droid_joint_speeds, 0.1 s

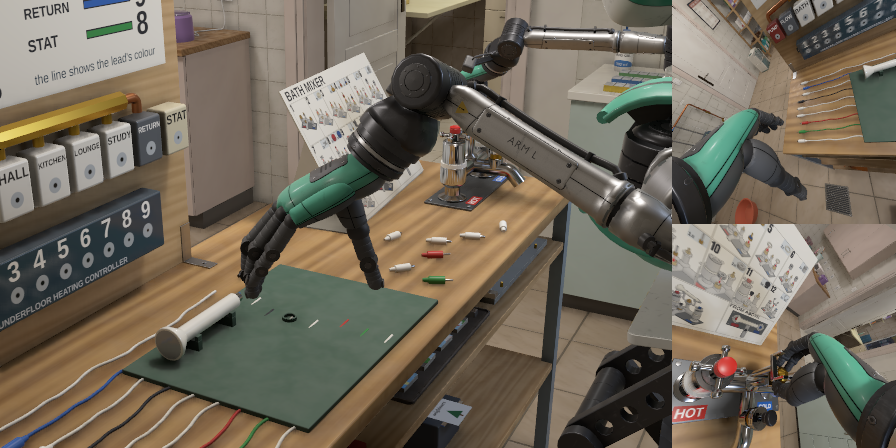R joints 108 79 -104 84 60 -57 36, 555 -575 162, 1 -21 -98, 91 -40 10, 22, tips 15 29 124, 24 65 125, 5 66 125, -9 42 57, -22 41 51. L joints 101 121 -69 130 82 -81 36, 312 494 273, 1 0 -100, -88 -47 -1, 96, tips 15 12 123, 21 -106 124, 4 -106 125, -13 -107 122, -28 -104 102. Torso joints 274. Base. Camera -101 1195 648, 45 -81 -36, -88 -48 0

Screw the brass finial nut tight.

[-0.16, 0.12, 0.18, -0.41, 1.67, 0.54, -2.64, 0.74, 0.000, -0.019, 0.000, -0.002, 0.012, 0.001, 0.000, 0.000, 0.000, 0.000, 0.000, 0.000, 0.000, 0.000, 0.000, -0.01, -0.02, -0.01, -0.01, -0.01, 0.00, 0.00, 0.00, 0.000, 0.000, 0.000, 0.000, 0.000, 0.000, 0.000, 0.000, 0.000, 0.000, 0.000, 0.000, 0.000, 0.000, 0.000, 0.000, 0.000, 0.000, 0.00]
